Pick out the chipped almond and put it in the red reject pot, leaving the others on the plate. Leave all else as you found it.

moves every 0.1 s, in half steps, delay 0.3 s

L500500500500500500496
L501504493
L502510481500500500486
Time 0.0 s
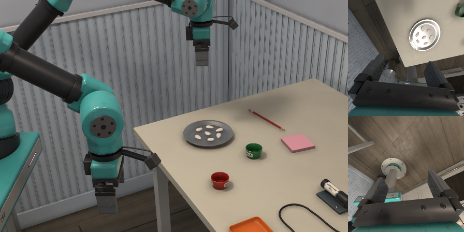C529 R460668465499600500494500400094 L519653615501600500495500400094

L503524461
L506540443500500500480
L507560428
L509576420500500500480
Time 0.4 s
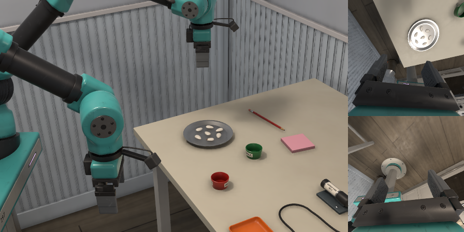C529 R460668465499600500494500400094 L520655613501600499495500400077

L511588421
L509596430500500500482
L505598440
L504596451
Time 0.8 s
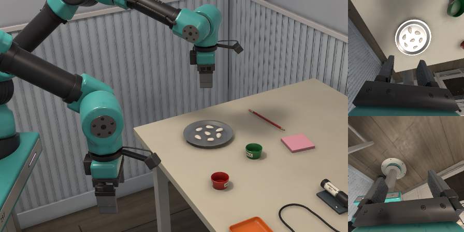C529 R460668465499600500494500400094 L522669597500600500495500400049

L504584464500502500500
L503570474
L503548484
L501530493
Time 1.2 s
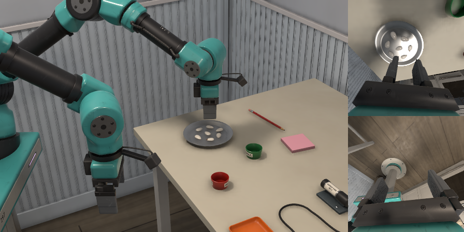C529 R460668465499600500494500400094 L523690585500600500495500400035

L500514497
hold
hold
hold
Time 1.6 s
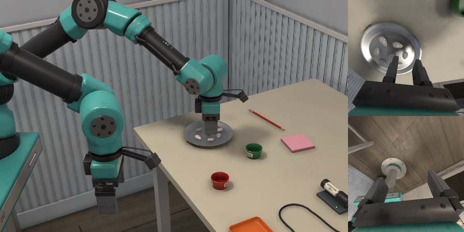C529 R460668465499600500494500400094 L523699581500600500494500400035

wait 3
L497510503500500500489
L496522505
L496530505
L497530500
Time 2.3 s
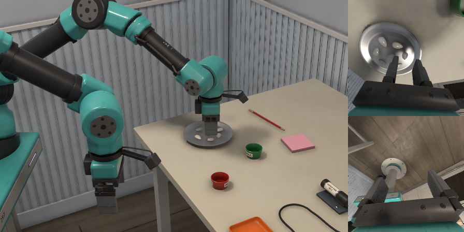C529 R460668465499600500494500400094 L523700581500600500494500400034

L497528500
L500522500
L500516500
L500510500
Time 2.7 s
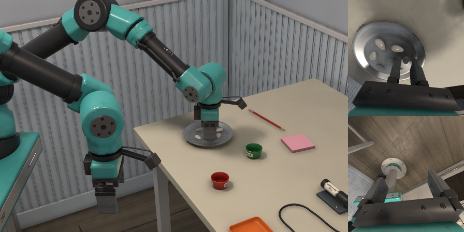C529 R460668465499600500494500400094 L522706582500600500494500400024

hold
hold
L500500500500500500488
hold
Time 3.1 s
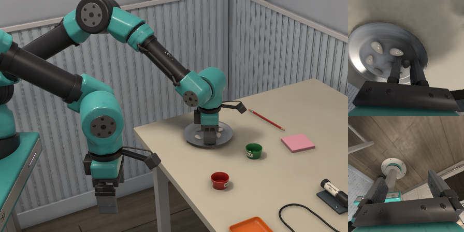C529 R460668465499600500494500400094 L522709582500600500494500400024

hold
hold
hold
hold
L500490500
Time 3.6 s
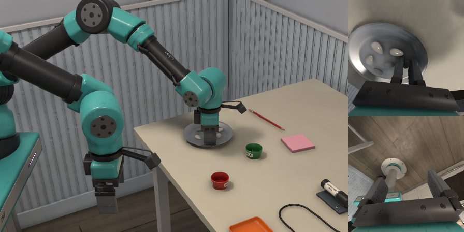C529 R460668465499600500494500400094 L522709582500600500494500400015

L500478500
L500462500
L500452500
L501456498
L500472500
L500488500
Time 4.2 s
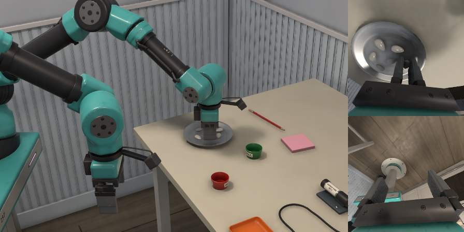C529 R460668465499600500494500400094 L522705582500600500494500400015

hold
hold
hold
L500498487
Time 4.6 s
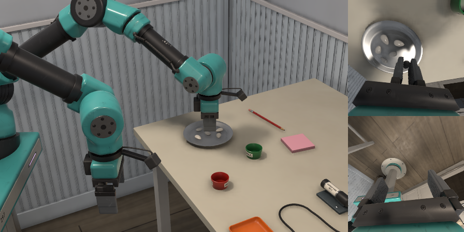C529 R460668465499600500494500400094 L523698582500600500494500400015

L502494473
L502490450
L504488429
L505486406
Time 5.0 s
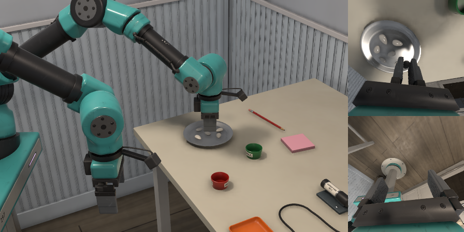C529 R460668465499600500494500400094 L523698580500600500494500400015

L505488393
L506494386
L504500387
L505506393
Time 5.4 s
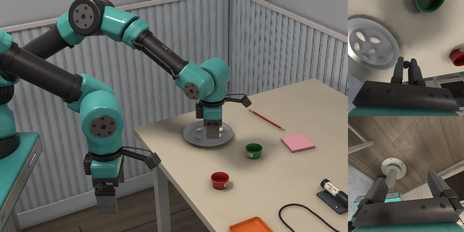C529 R460668465499600500494500400094 L524695563500600500494500400015

L506510404
L505510424
L503510440
L502506463
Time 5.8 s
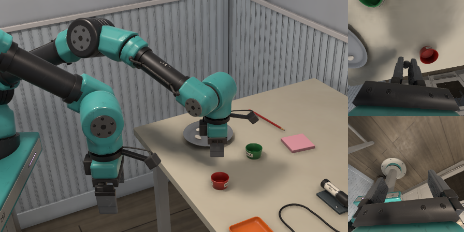C529 R460668465499600500494500400094 L525695539500600500494500400015

L501504480
hold
L500500497
hold
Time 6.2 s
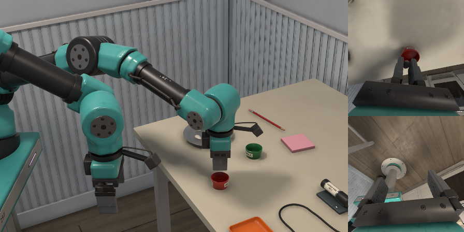C529 R460668465499600500494500400094 L526697528500600500494500400015

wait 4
L499508494
L498516490
L496522492
L498524496
L500520497
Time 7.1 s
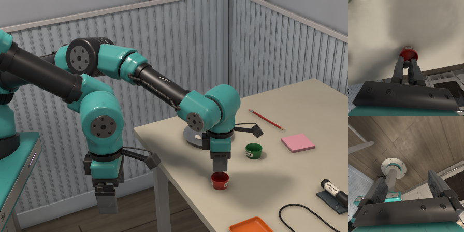C529 R460668465499600500494500400094 L525697527500600500494500400015

L500512500
L500504500
hold
hold
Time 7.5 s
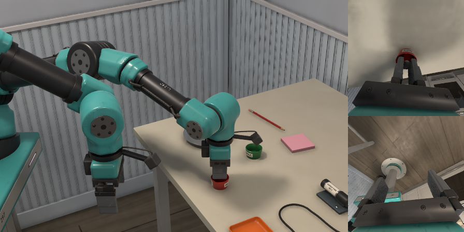C529 R460668465499600500494500400094 L525702526500600500494500400015

L500500500
L500500500500500500510
L500500500500498500505
hold
L500500500500500500500
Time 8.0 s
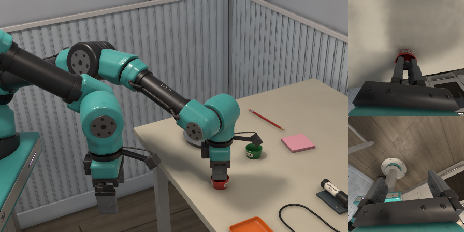C529 R460668465499600500494500400094 L525703526500600500494500400015

L500498500
L500490500
L500476500
L496456502
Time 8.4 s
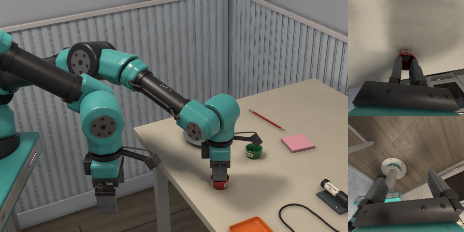C529 R460668465499600500494500400094 L525703526500600500495500400020

L491438505500500500537
L481426510
L472422516500500500540
L465436518500500500540
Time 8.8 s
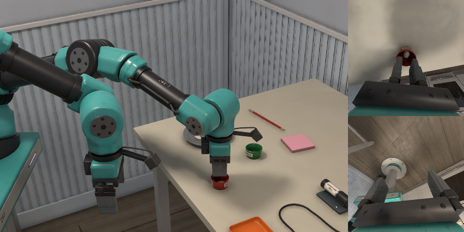C529 R460668465499600500494500400094 L525697526500600500495500400020

L466454516500500500540
L474472513502500501540
L482484509502500501535
L491494505
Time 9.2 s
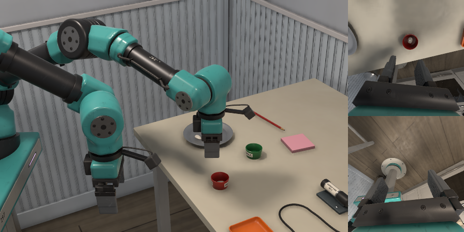C529 R460668465499600500494500400094 L519682529500600500495500400050

hold
hold
hold
hold
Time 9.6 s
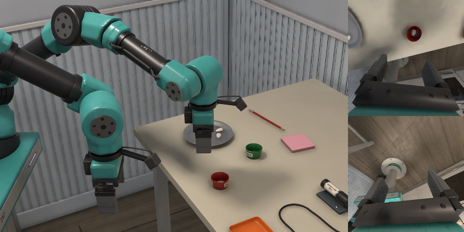C529 R460668465499600500494500400094 L515678531500600500495500400086

hold
hold
hold
hold
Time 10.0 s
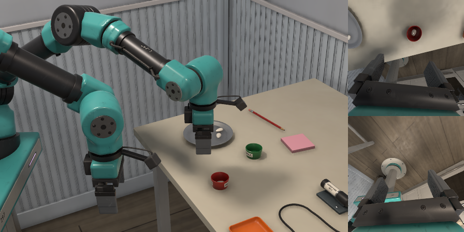C529 R460668465499600500494500400094 L515678531500600500495500400094

hold
hold
hold
hold
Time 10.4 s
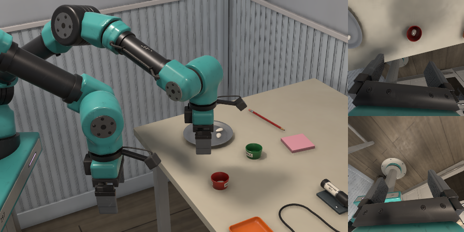C529 R460668465499600500494500400094 L515678531500600500495500400094

done
